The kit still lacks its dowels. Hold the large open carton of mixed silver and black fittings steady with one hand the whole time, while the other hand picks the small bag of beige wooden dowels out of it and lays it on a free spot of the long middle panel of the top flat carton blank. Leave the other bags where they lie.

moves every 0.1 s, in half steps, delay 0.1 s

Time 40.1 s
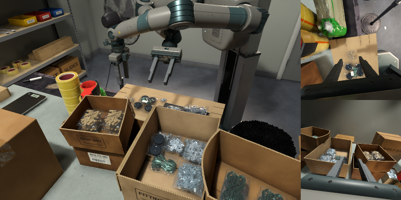C536 R502609427470543415406500533055e489566561 L455645494500600500541500591065e528551458

hold
hold
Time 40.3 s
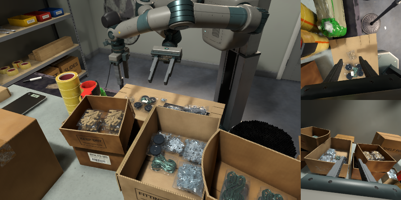C536 R502609427470543415406500533055e488566561 L455645494500600500541500591065e528551458

hold
hold
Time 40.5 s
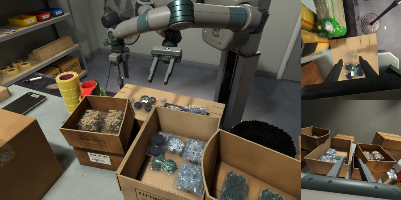C536 R502609427470543415406500533055e488566561 L455645494500600500541500591065e528551458

hold
hold
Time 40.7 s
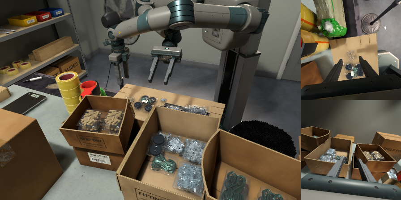C536 R502609427470543415406500533055e488566561 L455645494500600500541500591065e528551458

hold
hold
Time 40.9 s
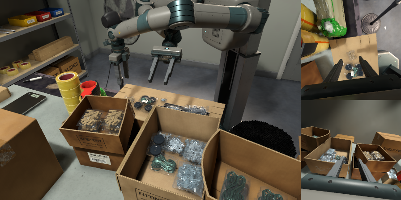C536 R502609427470543415406500533055e488566561 L455645494500600500541500591065e528551458

done
